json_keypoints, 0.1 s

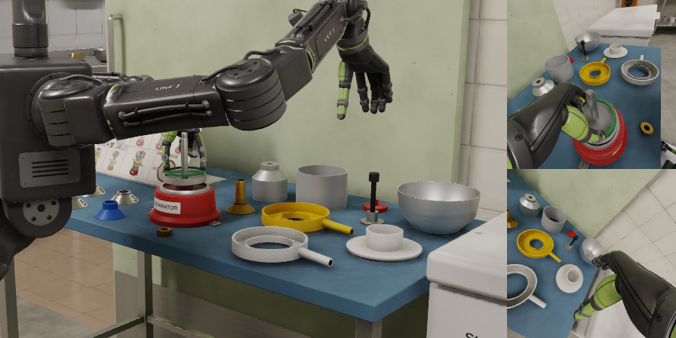R 570 -263 308, -1 -1 -100, 87 50 -1, 96, tips 15 -12 123, 21 106 124, 4 106 125, -13 107 122, -28 104 102. L 396 175 129, -17 -44 -88, -93 36 0, 47, tips 15 -5 125, 15 -89 127, 6 -45 63, -10 -43 56, -22 -42 51. Base. Camera -269 -1488 524, 44 87 -22, 89 -45 1
{"right": {"points": [570.8, -262.6, 427.5, 519.5, -292.3, 308.1, 620.0, -234.3, 306.9], "thumb": [15.0, -12.1, 123.1], "index": [21.1, 105.7, 124.2], "middle": [4.0, 106.4, 125.3], "ring": [-12.5, 106.7, 121.6], "little": [-28.2, 104.4, 102.2]}, "left": {"points": [415.7, 227.5, 234.7, 364.6, 187.4, 128.4, 426.9, 163.0, 128.7], "thumb": [14.9, -4.8, 125.2], "index": [15.0, -88.8, 126.6], "middle": [6.0, -44.7, 62.8], "ring": [-10.4, -42.8, 55.9], "little": [-21.8, -41.8, 51.0]}, "base": [0.0, 0.0, 0.000]}

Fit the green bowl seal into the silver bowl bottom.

{"right": {"points": [570.9, -262.3, 427.6, 519.5, -292.0, 308.3, 620.0, -234.0, 307.0], "thumb": [14.9, -12.0, 123.1], "index": [21.1, 105.6, 124.3], "ring": [-12.6, 106.7, 121.6], "little": [-28.2, 104.3, 102.2]}, "left": {"points": [415.1, 226.5, 226.1, 371.5, 184.5, 119.4, 419.4, 165.7, 119.6], "thumb": [14.7, -10.6, 125.7], "index": [15.1, -83.1, 126.9], "middle": [6.0, -44.2, 63.2], "ring": [-10.5, -42.5, 56.0], "little": [-21.1, -41.1, 51.3]}}
